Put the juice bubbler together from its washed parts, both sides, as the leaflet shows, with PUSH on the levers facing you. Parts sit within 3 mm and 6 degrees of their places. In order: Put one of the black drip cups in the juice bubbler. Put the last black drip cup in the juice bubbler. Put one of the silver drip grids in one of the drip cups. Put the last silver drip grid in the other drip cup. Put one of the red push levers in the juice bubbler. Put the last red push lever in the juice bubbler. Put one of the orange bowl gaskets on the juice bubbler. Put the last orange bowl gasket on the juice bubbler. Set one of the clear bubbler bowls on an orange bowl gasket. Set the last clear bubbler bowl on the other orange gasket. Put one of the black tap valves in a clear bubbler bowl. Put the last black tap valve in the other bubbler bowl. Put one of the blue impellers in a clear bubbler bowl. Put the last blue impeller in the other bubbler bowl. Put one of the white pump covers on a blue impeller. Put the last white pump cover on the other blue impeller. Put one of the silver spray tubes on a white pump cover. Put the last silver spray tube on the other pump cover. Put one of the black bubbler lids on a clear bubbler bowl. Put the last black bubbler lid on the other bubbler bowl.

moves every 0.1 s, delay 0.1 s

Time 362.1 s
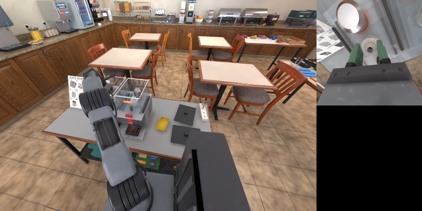C542 R414623421521592534586499449046e445567330 E417543

R487454483499494501500
R479460474498492501500
R472471467498492500500
R466483464499492500500
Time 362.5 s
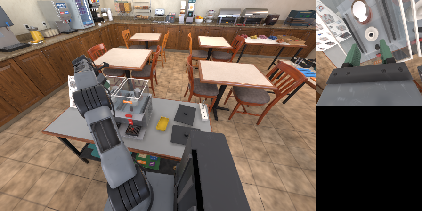C542 R407604413516593534590500457050e444561323 E417543

R462496463499492500500
R461505465498491500500
R460516470498491500500
R461525476499491501500
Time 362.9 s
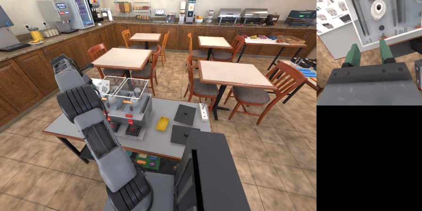C542 R391604397512593534595499469050e440558316 E417543

R464534482500491501500
R466539488500491500500
R468543493500491500500
R470545496500491500500
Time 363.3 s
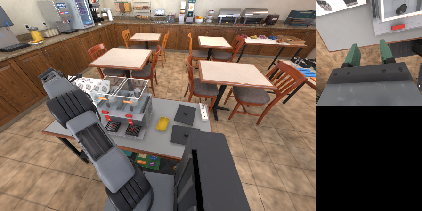C542 R375619390507593535598499482050e432563316 E417543

R473545496500491500500
R473545496501492501500
R472545495502491501500
R472545495502491500500
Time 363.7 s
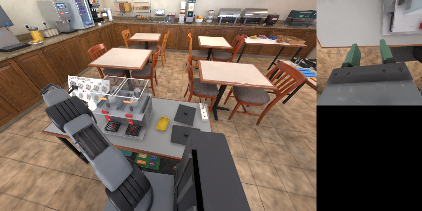C542 R363639388503593536600499495050e424573318 E417543

R473544495502491500500
R475544495502491501500
R479537495502493501500
R484528497502495501500
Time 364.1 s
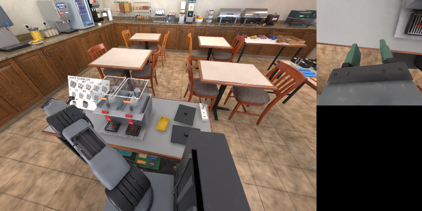C542 R352658386498592539600499508050e417585319 E417543

R491515499
R497505499500499500500
R500499500
hold
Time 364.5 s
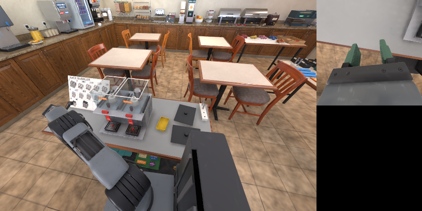C542 R349664385496592540599499512050e415588319 E417543

hold
hold
hold
B504500500
B510500500
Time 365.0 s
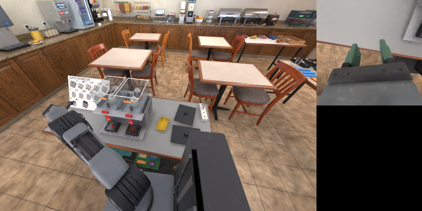C542 R348663385496592540599499512050e415588319 E417543

B516500500
B521500500
B525500499
B530500499
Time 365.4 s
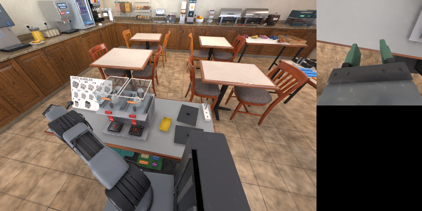C542 R349663385496592540599499512050e417588319 E417543

B535500499
B541500499
B545500498
B549500498
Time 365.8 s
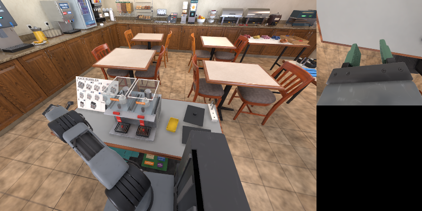C542 R349663385496592540599499512050e418588319 E417543

B553500498
B557500498
B560500497
B562500497
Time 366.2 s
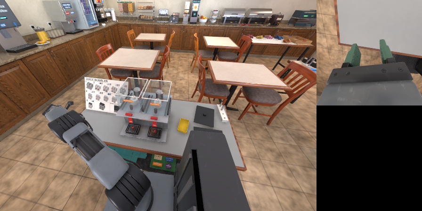C542 R349663385496592540599499512050e419588319 E417543

B565500497
B568500497
B570500497
B572500497
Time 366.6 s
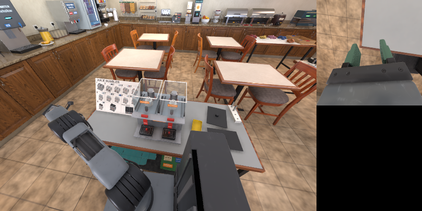C542 R349663385496592540599499512050e415588319 E417543

B573500497
B574499497
B575499497
B575500498
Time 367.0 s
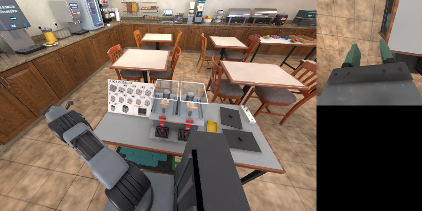C542 R349663385496592540599499512050e415588319 E417543

B575500500
B575500498
B573500497
B571500497
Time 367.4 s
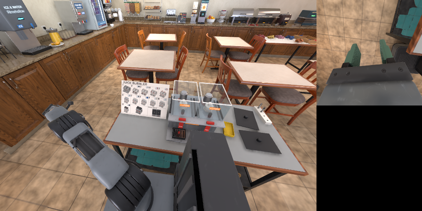C542 R349664385496592540599499512050e416588319 E417543

B570500497
B568500497
B566500497
B563499497
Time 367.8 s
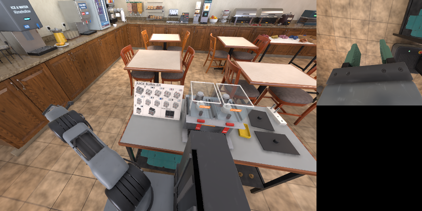C542 R349663385496592540599499512050e419588319 E417543

B560499497
B557500499
B554500501
B549500499
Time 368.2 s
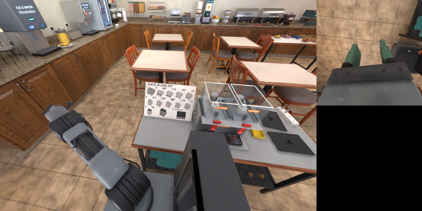C542 R349663385496592540599499512050e418588319 E417543

B545500498
B540500499
B536500499
B531500499
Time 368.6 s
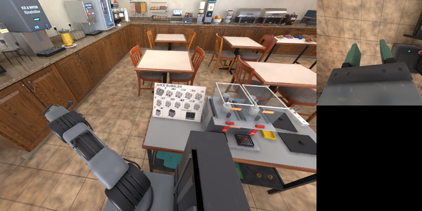C542 R349663385496592540599499512050e417588319 E417543

B527500499
B521500499
B516500499
B511500499
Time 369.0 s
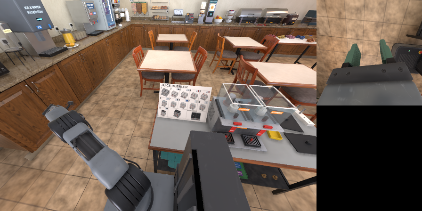C542 R349663385496592540599499512050e416588319 E417543

hold
hold
hold
hold
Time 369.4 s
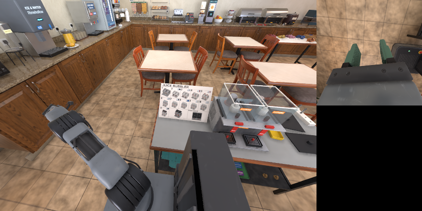C542 R349663385496592540599499512050e415588319 E417543

hold
B501500499
B505500495
B510500490
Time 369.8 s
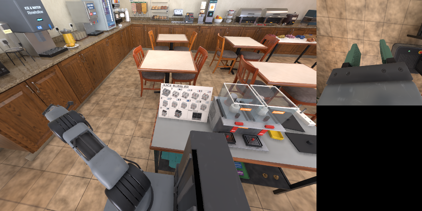C542 R349663385496592540599499512050e415588319 E417543

B516500484
B521500479
R500500501 B526499474
B530499470
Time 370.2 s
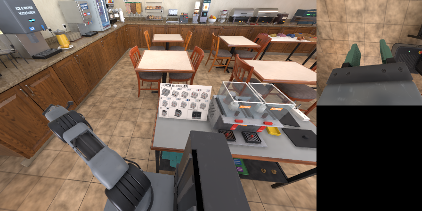C542 R349663385496592540599499512050e415588319 E417543

B535499466
B540499463
B545498457
R500501501 B548498453
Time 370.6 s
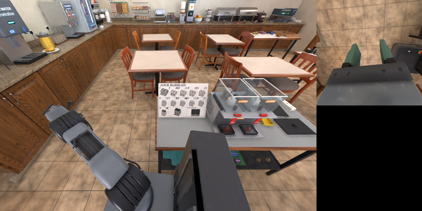C542 R349663386496592540599499512050e416588320 E417543

B552497449
B556497447
B559497444
R500500500 B562497442
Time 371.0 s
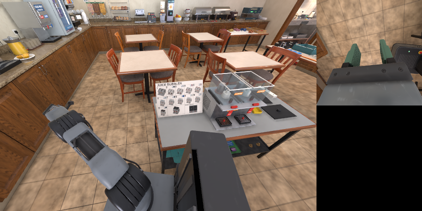C542 R349663386496592540599499512050e416588320 E417543

B565496437
R500500501 B568496434
B570496433
B572495432
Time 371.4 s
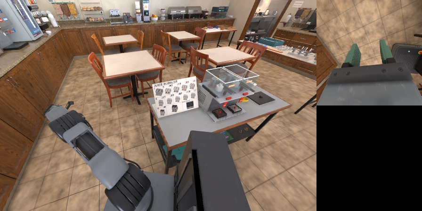C542 R349663386496592540599499512050e415588320 E417543

B572495430
R501500501 B573495430
B574495430
B575495429
